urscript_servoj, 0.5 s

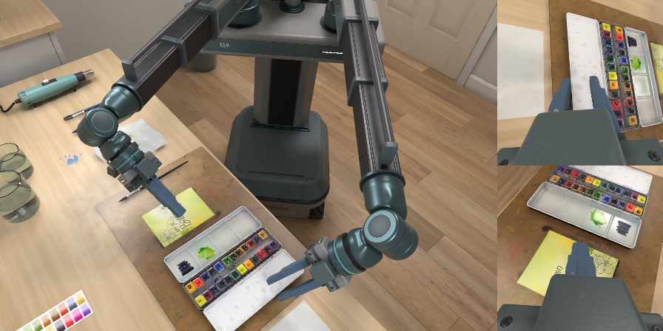R joints 17 135 162 48 -84 -85, 794 -209 52, 31 67 -67, 91 -42 1, 0. L joints 1 221 227 44 -82 -40, 935 19 42, 15 -69 -71, -62 -63 47, 26. Torso joints 504. Camera 1222 -11 735, -64 -7 -76, -11 99 1
servoj([0.2885, 0.135, 0.162, 0.8298, -1.4618, -1.4825]) # right
rq_move(255) # right
servoj([0.0145, 0.221, 0.227, 0.7697, -1.4268, -0.6913]) # left
rq_move(173) # left
set_torso([0.504])

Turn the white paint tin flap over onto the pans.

servoj([0.0022, 0.229, 0.235, 0.7030, -1.4945, -0.6681]) # left
